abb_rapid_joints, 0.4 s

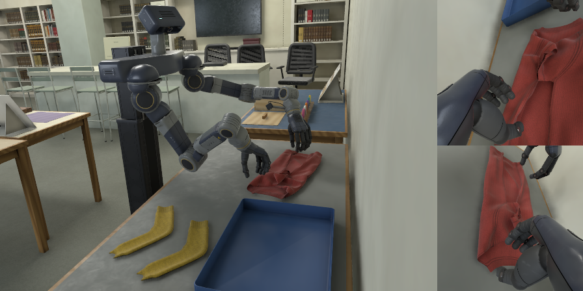R joints -23 34 43 100 14 -114 -66, 473 -161 83, 0 0 -100, 55 84 0, 40, tips 15 20 124, 21 74 126, 4 74 125, -13 74 122, -28 77 109. L joints 34 73 -78 71 85 -61 -26, 594 99 102, 0 1 -100, -54 84 0, 40, tips 15 -19 124, 21 -74 125, 4 -74 126, -13 -75 122, -28 -76 109. Torso joints 549. Base. Camera 780 -1307 599, -34 88 -32, 94 34 -5
T_ROB_R: MoveAbsJ [-23.2,33.7,42.9,100.2,14.3,-114.1,-66.4], vmax, fine, tool0;
T_ROB_R: g_MoveTo 39.5;
T_ROB_R: Set_thumb [14.9,19.7,124.3];
T_ROB_R: Set_index [21.2,74.1,125.5];
T_ROB_R: Set_middle [3.9,74.4,125.1];
T_ROB_R: Set_ring [-12.5,74.4,122.0];
T_ROB_R: Set_little [-27.7,76.7,109.0];
T_ROB_L: MoveAbsJ [33.7,72.9,-78.1,71.0,84.8,-61.3,-26.0], vmax, fine, tool0;
T_ROB_L: g_MoveTo 40.0;
T_ROB_L: Set_thumb [14.6,-19.2,124.3];
T_ROB_L: Set_index [20.8,-74.1,125.1];
T_ROB_L: Set_middle [4.3,-74.3,125.6];
T_ROB_L: Set_ring [-13.0,-75.3,122.0];
T_ROB_L: Set_little [-27.9,-76.3,109.4];
Set_torso [549.4];
Set_base [0.0,0.0,0.0];

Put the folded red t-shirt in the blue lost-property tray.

T_ROB_R: MoveAbsJ [-27.1,33.5,41.3,99.6,14.1,-111.8,-63.2], vmax, fine, tool0;
T_ROB_R: g_MoveTo 39.4;
T_ROB_R: Set_thumb [15.1,19.5,124.3];
T_ROB_R: Set_index [21.1,74.2,125.5];
T_ROB_R: Set_middle [3.9,74.5,125.0];
T_ROB_R: Set_ring [-12.5,74.5,121.9];
T_ROB_R: Set_little [-27.6,76.5,109.0];
T_ROB_L: MoveAbsJ [33.7,73.0,-78.1,71.1,84.8,-61.4,-25.9], vmax, fine, tool0;
T_ROB_L: g_MoveTo 39.9;
T_ROB_L: Set_thumb [14.7,-18.9,124.3];
T_ROB_L: Set_index [20.8,-74.2,125.1];
T_ROB_L: Set_middle [4.3,-74.4,125.5];
T_ROB_L: Set_ring [-13.0,-75.3,121.9];
T_ROB_L: Set_little [-27.9,-76.5,109.4];
Set_base [0.9,-18.0,-1.2];
